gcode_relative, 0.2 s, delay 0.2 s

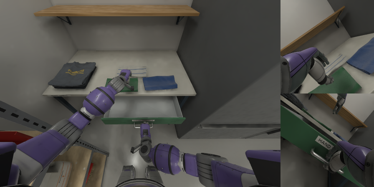R 320 -21 702, 44 0 -90, 90 0 44, 2, tips 15 39 123, 21 56 124, 4 57 124, -13 59 122. L 594 83 951, 47 -7 -88, -87 13 -48, 44, tips 15 -17 125, 21 -76 126, 4 -76 125, -13 -77 122. Base. Head 0 52. Camera 78 0 1428, 62 0 -78, 0 -100 0

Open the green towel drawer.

T1 G91 G1 X-7.0 Y0.0 Z0.0 A0.0 B0.0 C0.0 S0.0
